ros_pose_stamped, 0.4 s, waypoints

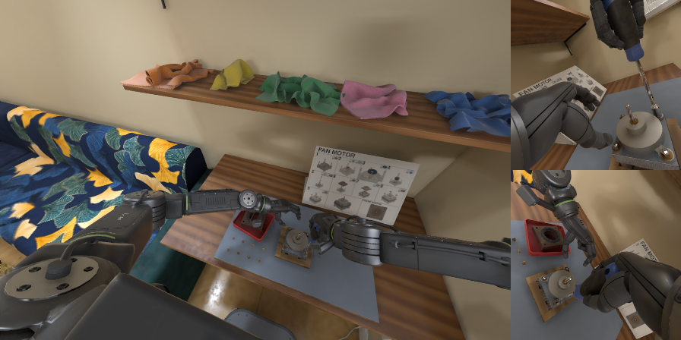R 406 -76 243, 0 -3 -100, 90 43 -1, 19, tips 12 22 105, 21 56 106, 5 52 106, -9 36 47, -19 35 43. L 477 6 153, -1 -51 -86, -52 73 -43, 49, tips 13 -8 104, 20 -70 106, 5 -70 105, -8 -34 55, -18 -33 50. Base. Camera 131 27 754, 66 23 -71, 33 -94 0
right_pose: {position: {x: 0.4063, y: -0.0764, z: 0.2430}, orientation: {x: 0.533, y: 0.846, z: -0.013, w: 0.010}}
right_gripper: {position: 0.0194}
right_thumb: {thumb_x: 0.0124, thumb_y: 0.0218, thumb_z: 0.1047}
right_index: {index_x: 0.0211, index_y: 0.0555, index_z: 0.1056}
right_middle: {middle_x: 0.0049, middle_y: 0.0521, middle_z: 0.1055}
right_ring: {ring_x: -0.0086, ring_y: 0.0361, ring_z: 0.0472}
right_little: {little_x: -0.0186, little_y: 0.0354, little_z: 0.0431}
left_pose: {position: {x: 0.4773, y: 0.0056, z: 0.1527}, orientation: {x: 0.260, y: -0.928, z: 0.255, w: 0.079}}
left_gripper: {position: 0.0489}
left_thumb: {thumb_x: 0.0126, thumb_y: -0.0085, thumb_z: 0.1045}
left_index: {index_x: 0.0197, index_y: -0.0699, index_z: 0.1056}
left_middle: {middle_x: 0.0054, middle_y: -0.0701, middle_z: 0.1054}
left_ring: {ring_x: -0.0081, ring_y: -0.0339, ring_z: 0.0555}
left_little: {little_x: -0.0180, little_y: -0.0326, little_z: 0.0500}
base: {forward: 0.0000, left: 0.0000, turn_left: 0.000}

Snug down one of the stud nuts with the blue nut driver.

right_pose: {position: {x: 0.4077, y: -0.0754, z: 0.2481}, orientation: {x: 0.465, y: 0.885, z: -0.012, w: 0.011}}
right_gripper: {position: 0.0049}
right_thumb: {thumb_x: 0.0151, thumb_y: 0.0418, thumb_z: 0.0987}
right_index: {index_x: 0.0180, index_y: 0.0404, index_z: 0.1006}
right_middle: {middle_x: 0.0049, middle_y: 0.0481, middle_z: 0.1045}
right_ring: {ring_x: -0.0089, ring_y: 0.0354, ring_z: 0.0470}
right_little: {little_x: -0.0183, little_y: 0.0353, little_z: 0.0433}
left_gripper: {position: 0.0496}
left_index: {index_x: 0.0197, index_y: -0.0700, index_z: 0.1056}
left_middle: {middle_x: 0.0054, middle_y: -0.0702, middle_z: 0.1054}
left_ring: {ring_x: -0.0081, ring_y: -0.0338, ring_z: 0.0552}
left_little: {little_x: -0.0179, little_y: -0.0326, little_z: 0.0501}
